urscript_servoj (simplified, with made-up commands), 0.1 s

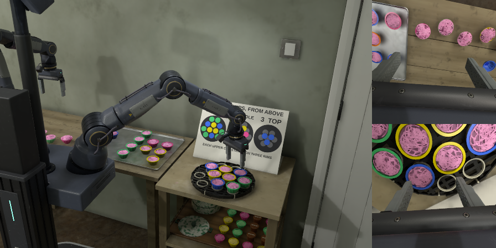R joints 52 43 -12 59 0 57 -26, 362 -703 842, 8 -5 -100, 56 83 0, 73. L joints -4 11 -1 102 -21 70 12, 410 251 1031, 0 0 -100, 0 100 0, 110. Torso joints 496. Base. Camera -1058 -902 1644, 87 27 -41, 30 -95 2
right: servoj([0.9114, 0.7515, -0.2031, 1.0266, 0.0069, 0.9893, -0.4537])
right: rq_move(86)
left: servoj([-0.0767, 0.1834, -0.0091, 1.7804, -0.3703, 1.2261, 0.2028])
left: rq_move(0)
set_torso([0.496])
set_base([0.000, 0.000, 0.0000])

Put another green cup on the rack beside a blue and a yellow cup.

right: servoj([0.8154, 0.6372, -0.2152, 1.2655, -0.0305, 0.8713, -0.4120])
set_base([0.000, 0.000, -0.0001])
